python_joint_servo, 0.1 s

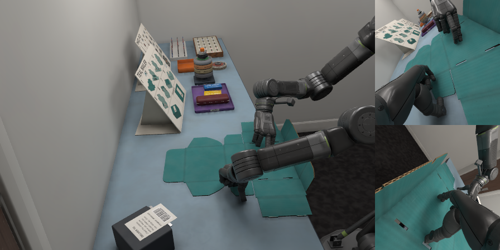R joints 37 16 -35 86 59 -74 -64, 498 -38 913, 29 4 -96, -5 100 3, 96, tips 15 -10 122, 25 108 123, 7 107 125, -10 40 67, -22 39 60. L joints 68 8 -30 12 75 -77 -93, 615 156 899, 2 -9 -100, -15 98 -9, 29, tips 16 -16 107, 16 -77 107, 6 -44 74, -10 -40 66, -21 -39 60. Torso joints 389. Base. Camera 747 1003 1617, 1 -88 -48, -100 4 -8
right.servo_j([0.637, 0.287, -0.613, 1.508, 1.032, -1.298, -1.113])
right.gripper.move(0.096)
right.move_thumb(0.015, -0.010, 0.122)
right.move_index(0.025, 0.108, 0.123)
right.move_middle(0.007, 0.107, 0.125)
right.move_ring(-0.010, 0.040, 0.067)
right.move_little(-0.022, 0.039, 0.060)
left.servo_j([1.181, 0.140, -0.525, 0.217, 1.301, -1.336, -1.618])
left.gripper.move(0.029)
left.move_thumb(0.016, -0.016, 0.107)
left.move_index(0.016, -0.077, 0.107)
left.move_middle(0.006, -0.044, 0.074)
left.move_ring(-0.010, -0.040, 0.066)
left.move_little(-0.021, -0.039, 0.060)
torso.move(0.389)
base.move(0.000, 0.000, 0.000)

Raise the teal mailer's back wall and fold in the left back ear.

right.servo_j([0.633, 0.284, -0.626, 1.486, 1.022, -1.300, -1.121])
right.move_thumb(0.018, -0.012, 0.121)
right.move_index(0.027, 0.112, 0.121)
right.move_middle(0.008, 0.107, 0.125)
right.move_ring(-0.010, 0.040, 0.066)
right.move_little(-0.021, 0.039, 0.060)
left.servo_j([1.148, 0.172, -0.555, 0.343, 1.323, -1.359, -1.535])
left.gripper.move(0.028)
left.move_thumb(0.016, -0.016, 0.106)
left.move_ring(-0.010, -0.041, 0.066)
torso.move(0.388)
